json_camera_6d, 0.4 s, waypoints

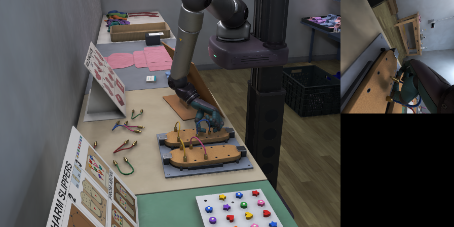R 149 76 1359, 3 98 -20, 100 -4 -3, 12, tips 17 28 106, 17 67 107, 6 43 74, -10 40 66, -21 39 59. Base. Camera 689, -4 -91 -42
{"arm": {"position": [0.149, 0.076, 1.359], "rotation": [0.036, 0.198, 0.980, 0.999, -0.037, -0.030], "gripper": 0.012, "thumb": [0.017, 0.028, 0.106], "index": [0.017, 0.067, 0.107], "middle": [0.006, 0.043, 0.074], "ring": [-0.010, 0.040, 0.066], "little": [-0.021, 0.039, 0.059]}, "base": [0.000, 0.000, 0.000]}

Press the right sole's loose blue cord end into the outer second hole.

{"arm": {"position": [0.149, 0.081, 1.359], "rotation": [0.036, 0.198, 0.980, 0.999, -0.035, -0.030], "gripper": 0.012, "thumb": [0.017, 0.027, 0.106], "index": [0.018, 0.067, 0.107], "middle": [0.006, 0.044, 0.075], "ring": [-0.010, 0.040, 0.066], "little": [-0.021, 0.039, 0.059]}, "base": [0.000, 0.000, 0.000]}
